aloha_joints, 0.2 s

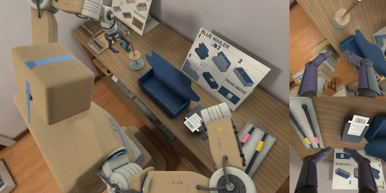R joints 127 46 -125 111 -63 3 59, 456 -321 220, 34 4 -94, -7 100 1, 30, tips 0 -24 146, 0 23 147. L joints 141 35 -123 111 -71 31 -50, 388 272 301, 10 -3 -99, 85 -52 10, 30, tips 0 24 146, 0 -23 147. Torso joints 463. Base. Camera 111 -380 1029, 22 42 -88, 75 -64 -12
[2.466, 0.616, -2.147, 1.936, -1.235, 0.542, -0.879, 0.24, 0.000, 0.024, 0.146, 0.000, -0.023, 0.147, 2.219, 0.809, -2.173, 1.943, -1.096, 0.048, 1.023, 0.24, 0.000, -0.024, 0.146, 0.000, 0.023, 0.147, 0.463, 0.000, 0.000, 0.000]

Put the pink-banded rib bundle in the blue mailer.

[2.421, 0.608, -2.147, 1.918, -1.225, 0.485, -0.728, 0.24, 0.000, 0.024, 0.146, 0.000, -0.023, 0.147, 2.114, 0.942, -2.154, 1.874, -1.044, -0.054, 0.821, 0.24, 0.000, -0.024, 0.146, 0.000, 0.023, 0.147, 0.464, 0.000, 0.000, 0.000]
